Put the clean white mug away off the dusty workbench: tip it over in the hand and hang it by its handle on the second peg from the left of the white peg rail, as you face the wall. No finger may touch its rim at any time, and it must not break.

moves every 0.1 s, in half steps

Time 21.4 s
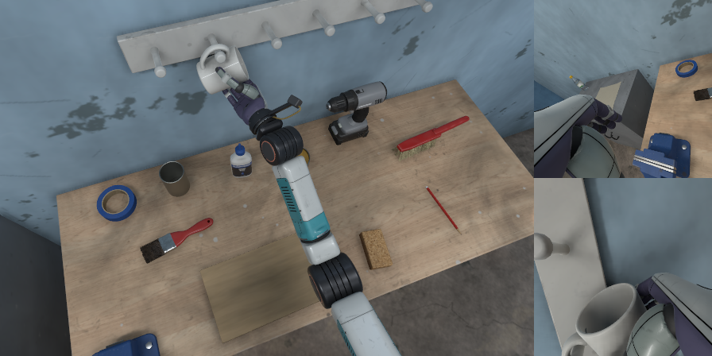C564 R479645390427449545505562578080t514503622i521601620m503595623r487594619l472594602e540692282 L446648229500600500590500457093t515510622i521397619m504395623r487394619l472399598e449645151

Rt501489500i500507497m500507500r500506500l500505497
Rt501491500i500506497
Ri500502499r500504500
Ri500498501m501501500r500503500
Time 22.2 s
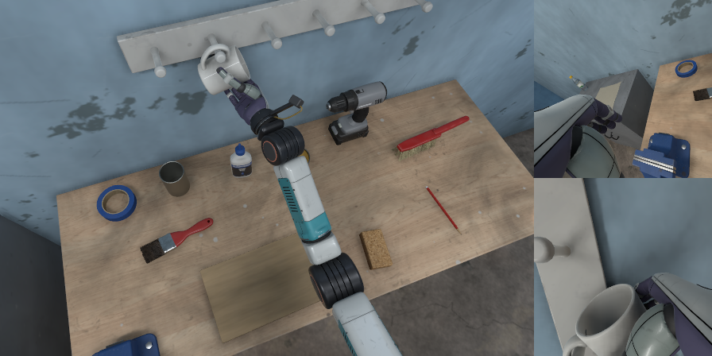C564 R480645390427449545505562578093t515494622i521603619m504602623r487602619l472599600e541692282 L446648229500600500590500457093t515510622i521397619m504395623r487394619l472399598e449645152

hold
R504504493i500498501
R513516482
R518528476
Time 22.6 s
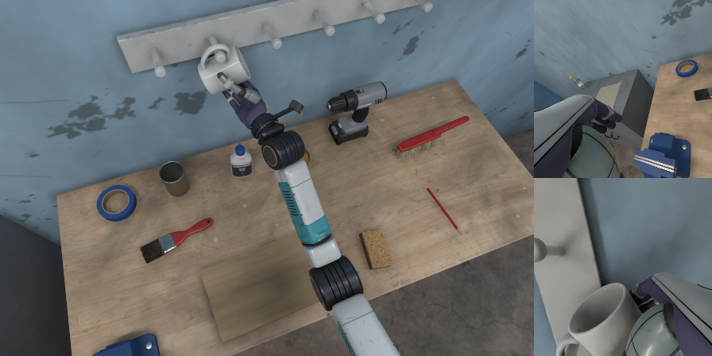C564 R481648387427449545505562578092t515494622i521601620m504602623r487602619l472599600e541695281 L446648228500600500590500457093t515510622i521397619m504395623r487394619l472399598e449645151

R521534472
R525534465
R527532455
R528528445
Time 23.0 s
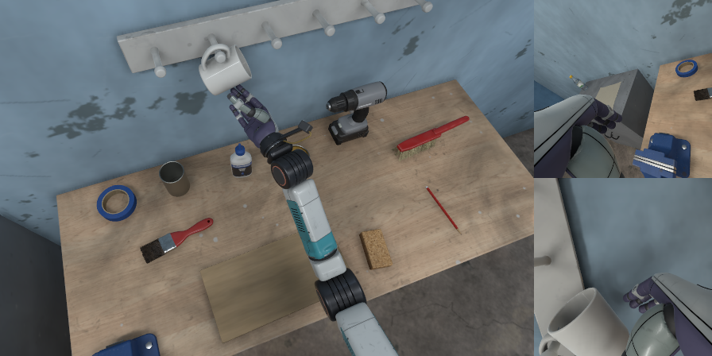C564 R486655379427449545505562578092t515494622i521600620m504602623r487602619l472599600e546708277 L446648229500600500590500457093t515510622i521397619m504395623r487394619l472399598e449645151

R529522433e531562464
R530516427
R530512429
R522510442
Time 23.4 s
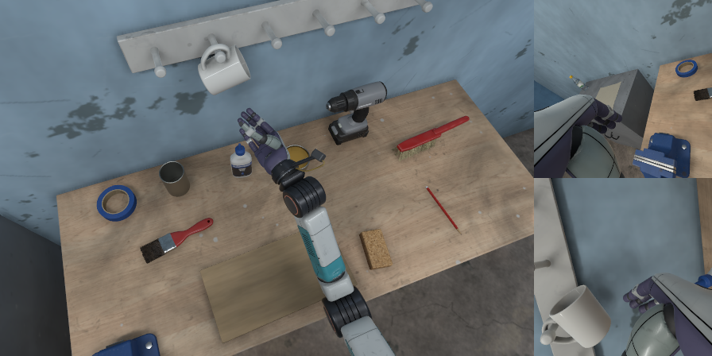C564 R493659364427449545505562578092t515494622i521600620m504602623r487602619l472599600e552720268 L446648228500600500590500457093t515510622i521397619m504395623r487394619l472399598e449645151

R516508459
R511504474
hold
hold
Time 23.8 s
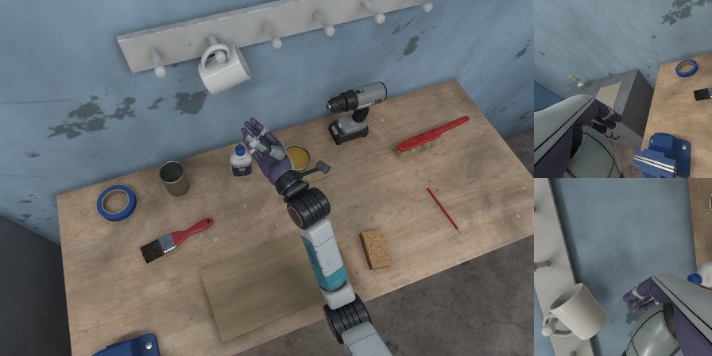C564 R494660360427449545505562578092t515494622i521600620m504602623r487602619l472599600e553725265 L446648228500600500590500457093t515510622i521397619m504395623r487394619l472399598e449645151

hold
R500498498
R502500500
hold
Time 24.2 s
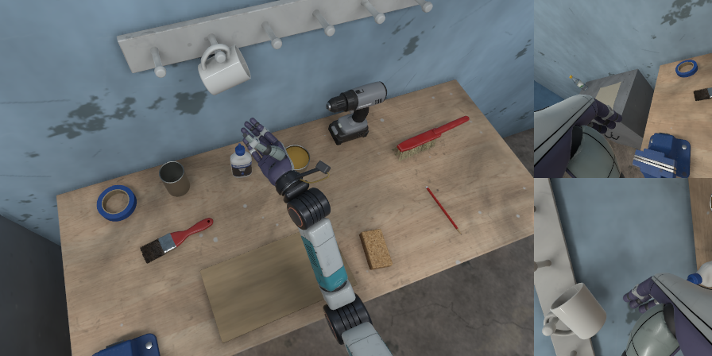C564 R494660360427449545505562578092t515494622i521600620m504602623r487602619l472599600e553725265 L446648229500600500590500457093t515510622i521397619m504395623r487394619l472399598e449645151

hold
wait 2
R499498498
R499498498
hold
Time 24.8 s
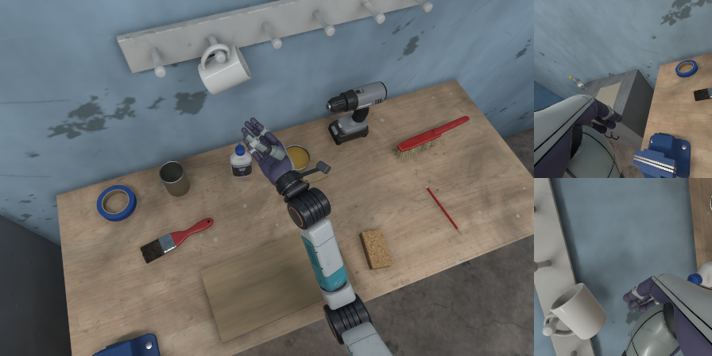C564 R494660360427449545505562578092t515494622i521600620m504602623r487602619l472599600e553725265 L446648229500600500590500457093t515510622i521397619m504395623r487394619l472399598e449645151

hold
hold
hold
hold
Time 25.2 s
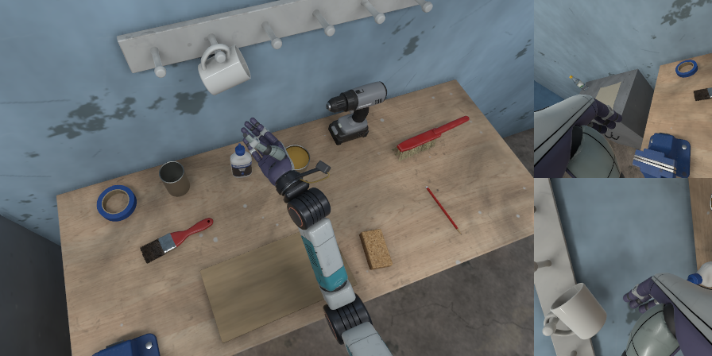C564 R494660360427449545505562578092t515494622i521600620m504602623r487602619l472599600e553725265 L446648229500600500590500457093t515510622i521397619m504395623r487394619l472399598e449645151

hold
hold
hold
hold
hold
R502498499
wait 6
R502498500
hold
hold
R500500498
done
